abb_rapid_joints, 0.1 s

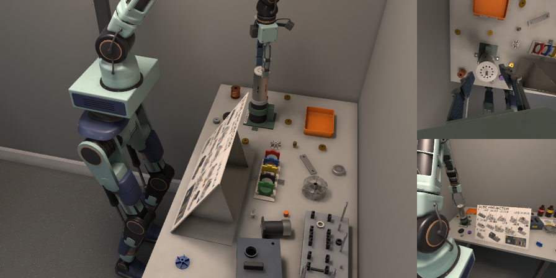R joints -9 30 25 98 -15 55 12, 476 239 247, 1 1 -100, 47 -88 0, 71. Torso joints 427. Base. Camera 697 -1123 1109, -22 71 -66, 95 30 0
MoveAbsJ [-9.0,30.1,25.2,97.7,-14.8,55.0,11.9], vmax, fine, tool0;
g_MoveTo 70.7;
Set_torso [427.0];
Set_base [0.0,0.0,0.0];

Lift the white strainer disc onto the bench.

g_MoveTo 30.6;
Set_base [0.1,0.2,0.0];
